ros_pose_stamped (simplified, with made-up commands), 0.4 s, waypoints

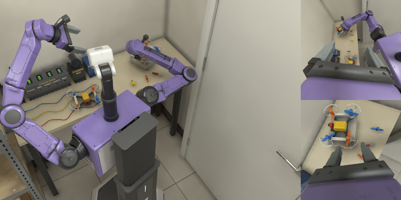R 350 -498 143, 23 -57 -79, -93 -36 -1, 60. L 306 -62 512, -6 -78 -63, -86 36 -37, 94. Base. Camera -637 470 1318, 45 -48 -75, -71 -71 2
right_pose: {position: {x: 0.3504, y: -0.4978, z: 0.1431}, orientation: {x: 0.779, y: -0.536, z: 0.271, w: 0.180}}
right_gripper: {position: 0.0598}
left_pose: {position: {x: 0.3061, y: -0.0623, z: 0.5118}, orientation: {x: 0.434, y: -0.790, z: 0.362, w: 0.238}}
left_gripper: {position: 0.0940}
base: {forward: 0.0000, left: 0.0000, turn_left: 0.000}

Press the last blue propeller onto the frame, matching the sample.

right_pose: {position: {x: 0.2618, y: -0.6317, z: 0.1075}, orientation: {x: 0.696, y: -0.635, z: 0.248, w: 0.223}}
left_pose: {position: {x: 0.3057, y: -0.0624, z: 0.5119}, orientation: {x: 0.434, y: -0.790, z: 0.362, w: 0.237}}
